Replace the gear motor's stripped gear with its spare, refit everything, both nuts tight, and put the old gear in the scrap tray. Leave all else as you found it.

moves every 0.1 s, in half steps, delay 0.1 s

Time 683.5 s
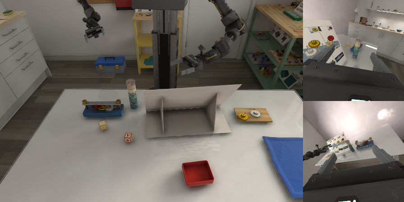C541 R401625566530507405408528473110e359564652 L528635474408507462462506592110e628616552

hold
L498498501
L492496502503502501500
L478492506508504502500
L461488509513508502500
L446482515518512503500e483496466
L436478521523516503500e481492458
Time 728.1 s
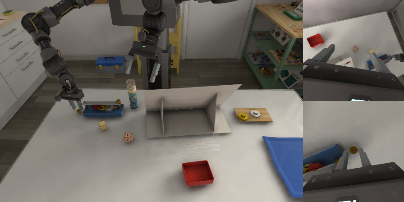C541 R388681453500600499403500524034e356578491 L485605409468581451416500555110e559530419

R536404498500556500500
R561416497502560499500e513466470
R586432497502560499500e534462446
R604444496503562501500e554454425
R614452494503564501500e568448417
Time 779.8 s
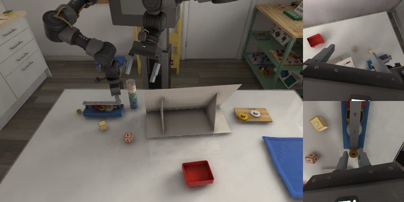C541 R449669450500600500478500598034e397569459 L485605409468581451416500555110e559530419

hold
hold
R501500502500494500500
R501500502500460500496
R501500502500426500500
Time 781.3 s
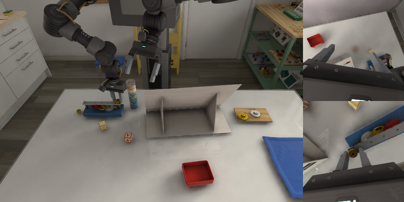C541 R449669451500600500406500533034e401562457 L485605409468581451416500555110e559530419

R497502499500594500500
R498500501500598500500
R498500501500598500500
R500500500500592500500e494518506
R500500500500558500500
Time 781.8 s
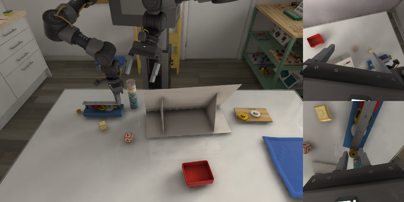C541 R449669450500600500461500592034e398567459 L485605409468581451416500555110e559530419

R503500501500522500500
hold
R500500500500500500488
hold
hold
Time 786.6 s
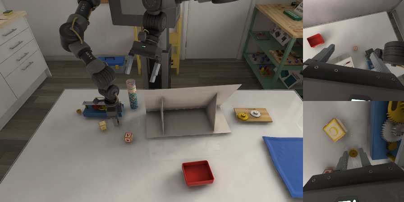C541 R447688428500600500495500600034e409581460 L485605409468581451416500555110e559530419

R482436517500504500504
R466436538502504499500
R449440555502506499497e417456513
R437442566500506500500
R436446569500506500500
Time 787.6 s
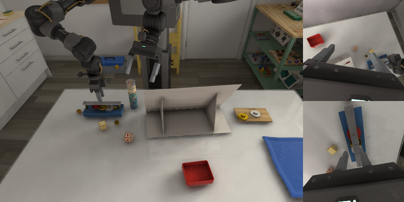C541 R427663450500600499502501600035e377565468 L485605409468581451416500555110e559530418

R496520505500502500500
hold
hold
hold
R501512502
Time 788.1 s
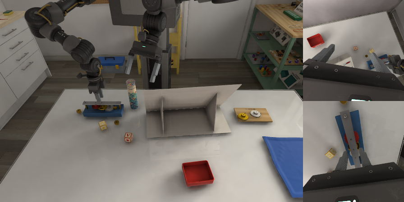C541 R425666451500600500504500600035e375567470 L485605409468581451416500555110e559530418

R503524501
R500532500
R500530500
R500520500
hold
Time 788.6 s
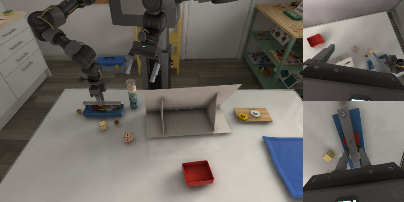C541 R425672451500600500504500600035e376571470 L485605409468581451416500555110e559530418

hold
R501498502500500500483
hold
R500500500
hold
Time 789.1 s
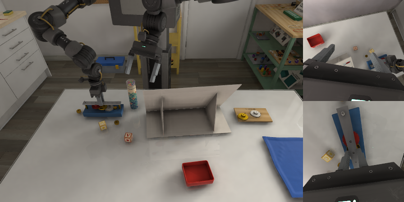C541 R425672451500600500504500600024e377572470 L485605409468581451416500555110e559530418

hold
R500500500500502500493
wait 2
R500490500500500500500e498488497
R500480500e497478495
R500468500500500500504
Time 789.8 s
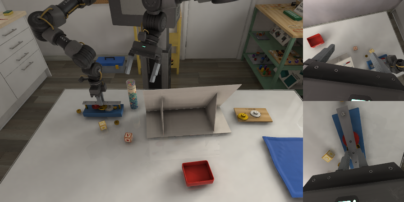C541 R425671451500600500505500600024e376571470 L485605409468581451416500555110e559530419

R501464502
R501472509
R500486521
R500512537
R502536552
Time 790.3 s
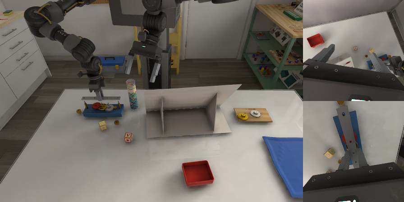C541 R425665454500600500505500600024e375566470 L485605409468581451416500555110e559530419

R502556568
R504564576
R503566574500498500500
R503562558
R501550534e501538518
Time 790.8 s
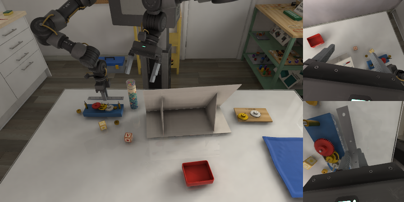C541 R426680471500600500504500600024e373579475 L485605409468581451416500555110e559530419

R501540513e503524510
R499528503
R501520502
R500510500
hold
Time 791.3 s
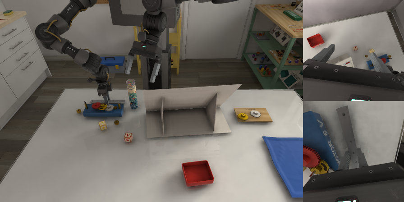C541 R426689474500600500504500600024e374586478 L485605409468581451416500555110e559530418

hold
hold
R500500500500500500514
R500500500500500500511
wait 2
R500498500
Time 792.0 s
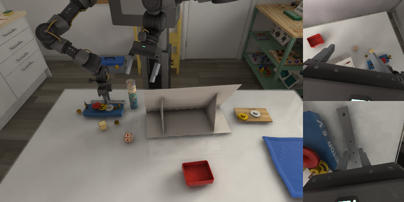C541 R426689474500600500504500600035e374586478 L485605409468581451416500555110e559530418

R500486500
R502474499499496498500
R500460496493480500500
R495450487484458505494
R487446469475434509500
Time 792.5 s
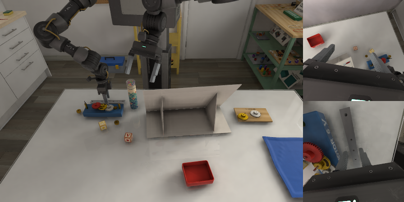C541 R426684474500600498498502600035e373583478 L485605409468581451416500555110e559530418

R481450451473418513500e489452488
R475454441472410519500e486450492
R472452435470410524500
R472452435470410531500
R474456439470414536500e471482517
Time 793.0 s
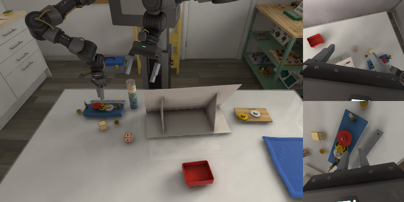C541 R421671461497596473433518572029e369571476 L485605409468581451416500555110e559530419

R479472452474424536500e469502527
R485490465479438533500
R492504482484456525500
R497510490488472516500e484524525
R499508498495486507500e485520522
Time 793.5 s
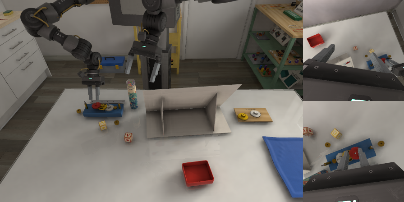C541 R416666450494587451402503517029e363570480 L485605409468581451416500555110e559530418

hold
hold
R502500499
hold
R502504499
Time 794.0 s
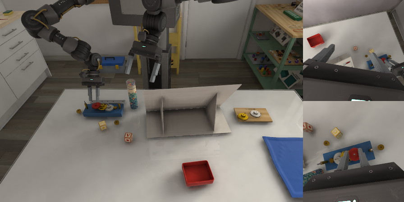C541 R416667450494586449401500511029e362573483 L485605409468581451416500555110e559530418

R501508502
R501518502
R501530502
R503532501
R500524500e495524515
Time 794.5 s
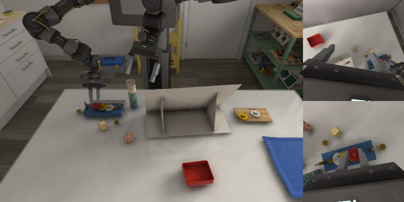C541 R416670450494586449401500511029e362576484 L485605409468581451416500555110e559530418

R500514500
hold
hold
hold
R500500500499500498486
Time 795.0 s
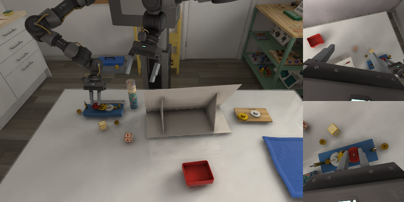C541 R416674450494586449401500511029e361579486 L485605409468581451416500555110e559530419

hold
hold
R501500502
hold
R501500502500500500496
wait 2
R501490502
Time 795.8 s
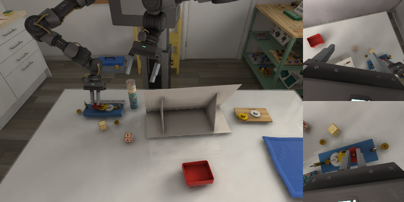C541 R416674450494586449401500511018e361579486 L485605409468581451416500555110e559530419

R500478500
R500466500
R502460499
R500458496
R499462487
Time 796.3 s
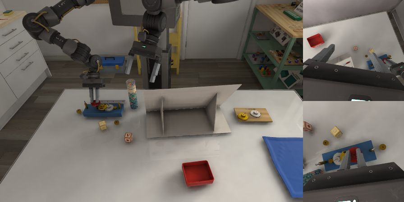C541 R416668450495586449401501511018e360576485 L485605409468581451416500555110e559530419

R494484469
R494512453
R489540433
R488558419e524524489
R489568425498500501500e530530485
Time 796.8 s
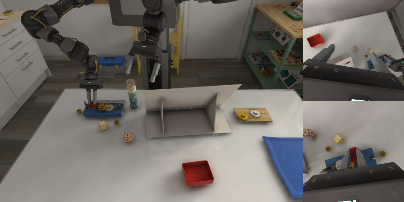C541 R415667441494586449401500511018e362574483 L485605409468581451416500555110e559530419

R490568439
R493558465
R496546486
R500534500
R500524500
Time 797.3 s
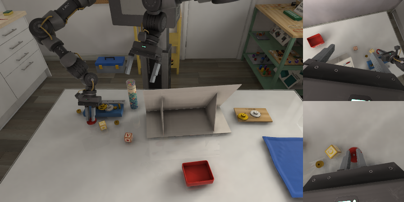C541 R413683428494586449401500511018e368581480 L485605409468581451416500555110e559530419

hold
R500504500
hold
hold
R501500502500500500515 L491508508500502500460e487492501
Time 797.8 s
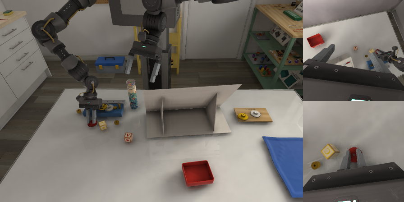C541 R413686428494585448401500511018e369584481 L485605409468581451416500555110e559530419

R500500500500500500511 L480516514500504500460e475486501
R500500500 L463528524500508500460e455500498
L449540532500512500460
L435556544502516499460
L423564551502518499460
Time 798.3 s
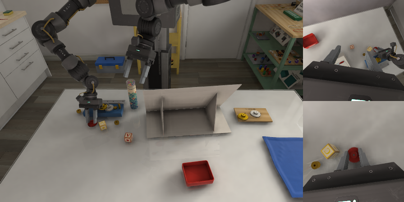C541 R413686428494585448401500511029e369584481 L477612414465581453420500560069e551531418

L417568557502518499468
R500498500 L416570558500518500500
R500490500 L416570558500520500500
R498476501500502500500 L416568555500520500500
R494458501500504500500 L417568557501520502500
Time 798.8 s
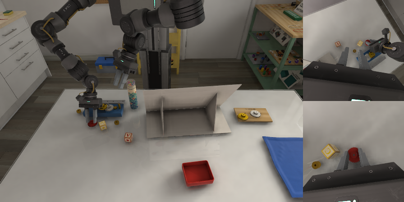C541 R413685428494585448401500511029e369583481 L456630429459582460431501573029e530547419

R486446504500508500500 L417568557501518502500
R460444511500512500500e466460513 L417568557500518500500
R435450519498516501500e453460527 L417570557502520499500
R412452523498518501500e443458542 L419572556502520499500
R402450526498520501500e438458552 L423576551500520500500
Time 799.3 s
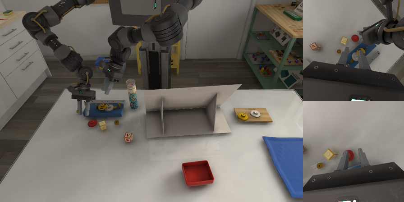C541 R403672431489585449402500521029e362575484 L434648443453583469445500583029e514564427

R404450525497520499500e442458556 L444576539501518502500
R413456525498520501500e448460550 L467574523501516502500
R429468520498516501500 L485556511501512502500
R448484514498514501500 L498536504500508500500
R468502509500510500500 L502516499
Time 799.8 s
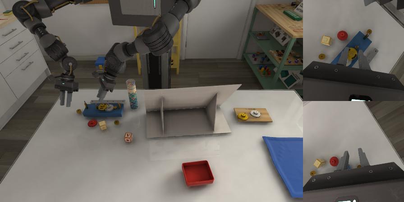C541 R381662437480584449407500536029e348565497 L423665451450583476456500590029e505577435

R484514505501506502500
R496514500501504502500
R500506500
hold
hold
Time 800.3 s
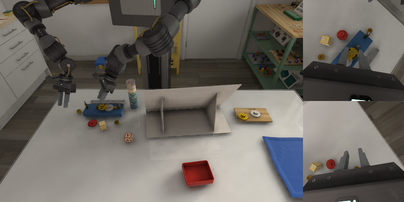C541 R378663437478584451409500541029e347566499 L424667451450583476457500590029e506578435

hold
L498508501
L500520500
L500534500
L500540500e509536511
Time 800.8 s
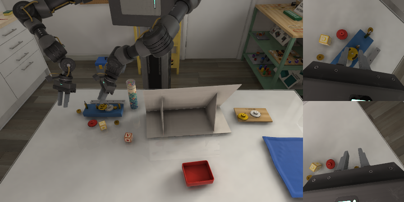C541 R378663437478584451409500541029e347566499 L423669451450583476457500590029e506579435

L498536501e513540511
L500526500e512532509
L502514499
hold
hold
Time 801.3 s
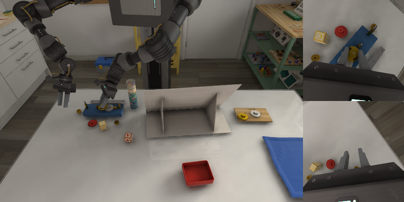C541 R378663437478584451409500541029e347566499 L423676451450583476457500590029e507587438

L501498502500500500486
hold
L500500500
hold
hold
L500500500500500500496
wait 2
L500488500
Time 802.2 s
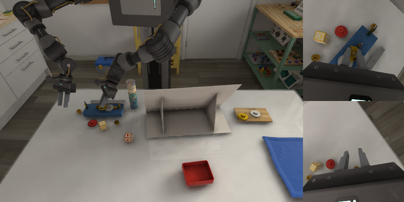C541 R378663437478584451409500541029e347566499 L423676451450583476457500590018e507587438

L500476500
L500464500
L500460500
L502454499500498500500
L503450494500496500500
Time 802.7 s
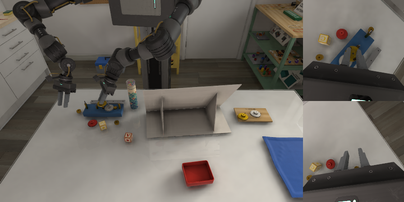C541 R378663437478584451409500541029e347566499 L423669451450583476457500590018e508584436

L515448473500490500500
L530448448500484500500
L549454421500480500500
L562460402500480500500
L565462393500478500500
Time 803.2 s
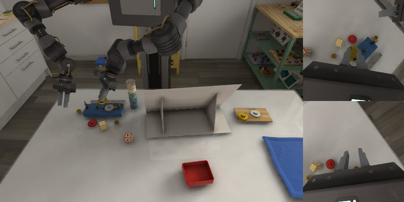C541 R378663437478584451409500541029e347566499 L431656438453583470446500584018e514576430

L568462389500478500500
L566462390500478500500
L566464390500478500500e564462475
L570466393500478500500e561460479
L574470395500478500500
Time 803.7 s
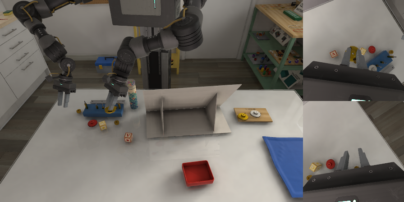C541 R378663437478584451409500541029e347566499 L448646410459583461431500572018e532567421

L581478396500476500500
L587484399499476498500
L595496408499476498500
L600504413498476501500
L606514420498476501500
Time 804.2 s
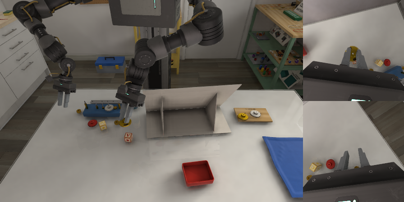C541 R378663437478584451409500541029e347566499 L470643385469583454417500556018e548561418

L610522427500476500500
L612532438500476500500e567510508
L614540446500476500500e562516511
L614544450500478500500e561518514
L616546454500478500500e557520515
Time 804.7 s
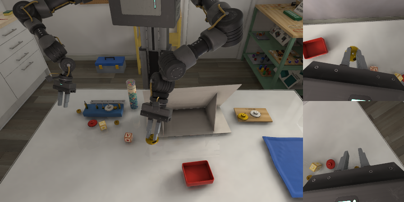C541 R378663437478584451409500541029e347566499 L498650367479583448407500537018e566564419

L616548454500478500500
L615546455498478501500
L615548455497478499500
L611546457499480498500
L595550464500480500500
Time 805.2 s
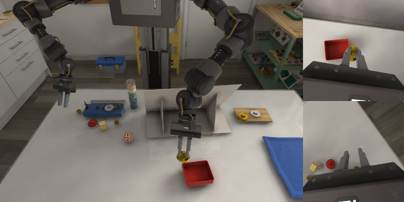C541 R378663437478584451409500541029e347566499 L528663355490583445402500519018e579570424

L572552473500482500500
L541546483500486500500
R500500500 L517534493500492500500
L503518501
hold
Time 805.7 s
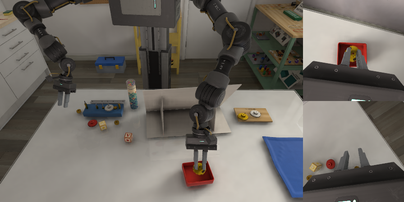C541 R378663437478584451409500541029e347566499 L541674350496583445400500507018e579578426

hold
hold
L500500500
L497506499
L494518501
L494532501
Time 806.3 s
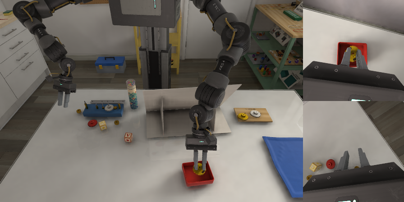C541 R378663437478584451409500541029e347566499 L541674350496583444400500507018e578578426

L496544500
L497544499
L501534502
L500520500
hold
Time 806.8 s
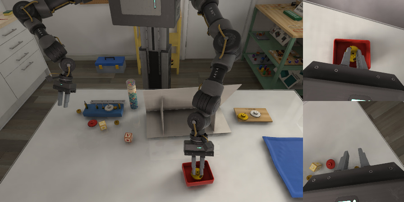C541 R378663437478584451409500541029e347566499 L540684350496583445400500507018e573585427

hold
hold
L500500500500500500515
L500500500500500500511
hold
hold
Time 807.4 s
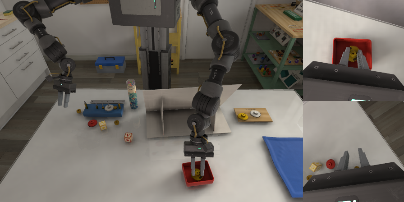C541 R378663437478584451409500541029e347566499 L540685350496583444400500507030e572586428

L500496500
L500488500
L503474501
L508460502
L519450505500498500500e540458493
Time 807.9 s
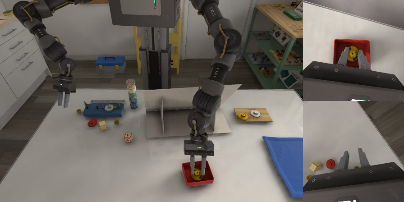C541 R378663437478584451409500541029e347566499 L540682350496583444400500507029e573585427

L544456509500496500500e553458500
L572468516502494499500
L598472522502494499500
L612470526503494501500
L618468529503492501500
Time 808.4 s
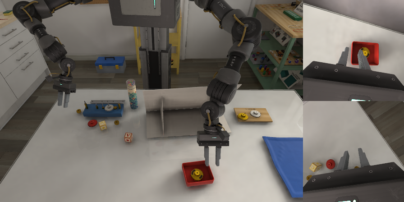C541 R378663437478584451409500541029e347566499 L557672354499583445400500503029e588575429

L613466532503492501500
L612464535503494501500
L613464536503496501500
L613464541504496500500
L611466545504494500500
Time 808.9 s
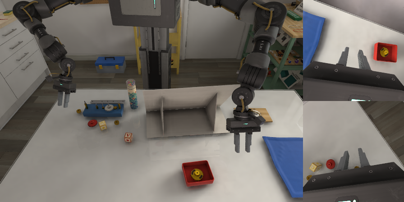C541 R378663437478584451409500541029e347566499 L587663362501584447400500497029e611566440

L607476554503494501500e564466560
L604488565502492499500
L594504580502492499500
L585518587500492500500
L568532595498492501500
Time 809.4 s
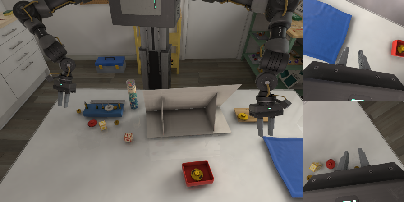C541 R378663437478584451409500541029e347566499 L613660379505586449400500491029e628559456

L553540601498490501500
L531542609500488500500
L513540615500486500500
L493534617500486500500
L482528617500486500500
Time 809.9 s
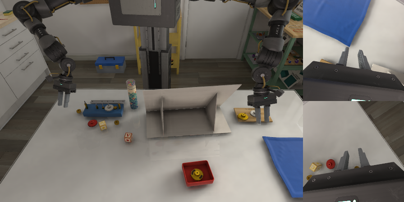C541 R378663437478584451409500541029e347566499 L623670406510585449402500481029e637558472

L473522601500486500500
L472516583501488502500
L474512559501492502500
L484506537502494499500
L491504517
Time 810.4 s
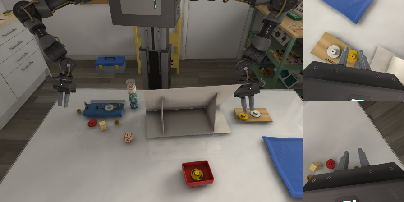C541 R378663437478584451409500541029e347566499 L616674428515586450404500471029e639559477

hold
hold
hold
L497508499
L496520500
L497534502
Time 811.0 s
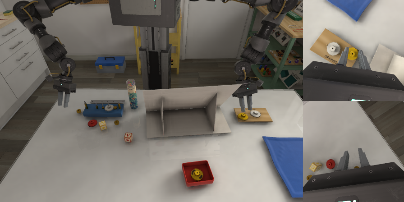C541 R378663437478584451409500541029e347566499 L615675429516586451405500470029e639560476

L498542501
L498538501
L498528501
L501514502
hold
